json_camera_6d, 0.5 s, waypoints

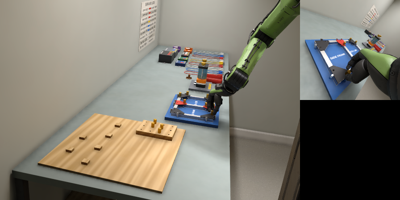R 287 49 1412, -12 91 40, -27 -41 87, 14, tips 15 32 124, 24 62 125, 6 61 125, -10 41 61. Base. Camera 592, 7 -93 -36
{"arm": {"position": [0.287, 0.049, 1.412], "rotation": [-0.955, 0.008, -0.298, -0.274, -0.414, 0.868], "gripper": 0.014, "thumb": [0.015, 0.032, 0.124], "index": [0.024, 0.062, 0.125], "middle": [0.006, 0.061, 0.125], "ring": [-0.010, 0.041, 0.061]}, "base": [0.000, 0.000, 0.000]}

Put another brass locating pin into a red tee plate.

{"arm": {"position": [0.282, 0.031, 1.401], "rotation": [-0.930, 0.035, -0.367, -0.347, -0.415, 0.841], "gripper": 0.015, "thumb": [0.014, 0.033, 0.124], "index": [0.024, 0.062, 0.125], "middle": [0.007, 0.062, 0.126], "ring": [-0.010, 0.040, 0.066]}, "base": [0.000, 0.000, 0.000]}
